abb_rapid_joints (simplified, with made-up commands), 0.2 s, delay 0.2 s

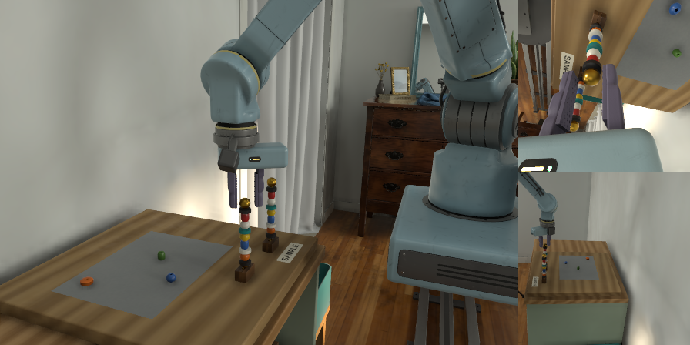R joints -70 39 -42 115 27 49 49, 413 290 922, -1 0 -100, 85 52 -1, 28. Torso joints 529. Base. Camera 135 881 1144, 36 -89 -26, -92 -38 1
MoveAbsJ [-69.9,39.1,-42.0,114.6,26.8,48.8,49.0], v10, fine, tool0;
g_MoveTo 28.1;
Set_torso [528.7];
Set_base [0.0,0.0,0.0];

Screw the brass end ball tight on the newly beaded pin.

MoveAbsJ [-60.6,34.4,-26.6,115.2,14.5,42.5,13.8], v400, fine, tool0;
Set_base [0.0,0.1,0.0];
